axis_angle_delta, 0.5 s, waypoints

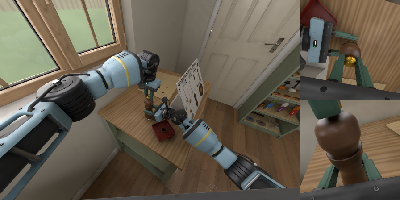R 608 -10 80, 58 75 -33, 79 -61 0, 46. L 605 -15 186, 0 1 -100, 57 82 1, 23. Base. Camera 182 -4 567, 72 -3 -69, -4 -100 0

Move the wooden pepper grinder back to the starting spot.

right position: 0.0 0.0 0.0; rotation: -0.36 0.93 0.10 0.2; gripper: 3.6
left position: 0.0 0.0 -0.1; rotation: 0.02 0.01 1.00 1.8; gripper: 3.8
base: 0.0 0.0 0.0
